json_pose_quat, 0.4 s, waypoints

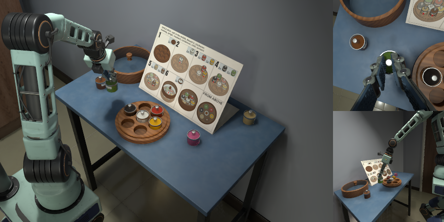R 478 277 151, 37 21 -90, 49 -87 0, 14. Base. Camera -178 -636 1053, 52 48 -71, 68 -74 0
{"arm": {"position": [0.478, 0.277, 0.151], "rotation": [0.056, -0.945, -0.245, -0.211], "gripper": 0.014}, "base": [0.000, 0.000, 0.000]}

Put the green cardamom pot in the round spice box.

{"arm": {"position": [0.524, 0.150, 0.136], "rotation": [0.031, -0.967, -0.132, -0.218], "gripper": 0.000}}
